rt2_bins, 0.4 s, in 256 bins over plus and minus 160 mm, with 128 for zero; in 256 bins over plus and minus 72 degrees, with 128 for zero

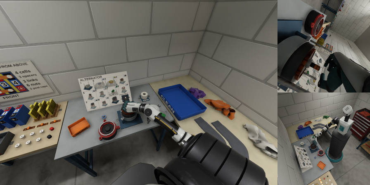R 523 -293 171, 97 -15 -21, 15 99 1, 13, tips 17 27 106, 17 66 107, 6 43 74, -10 40 66, -21 39 60. Base. Head -37 41. Camera 58 -56 733, 60 -45 -66, -60 -80 0

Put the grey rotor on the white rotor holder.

0 126 126 109 127 129 127 222 128 128 128 128 128 128 128 128 128 128 128 128 128 128 128 128 128 128 128 128
